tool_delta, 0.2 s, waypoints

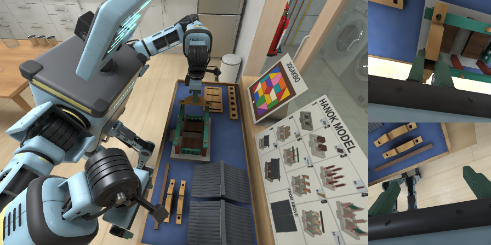R -122 476 112, 0 100 0, -28 0 -96, 110. L 47 517 582, 0 100 0, -12 0 -99, 18. Base. Camera 1506, -1 76 65, 100 1 0

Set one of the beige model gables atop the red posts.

R500500500 L499500504500500500482 B500500500
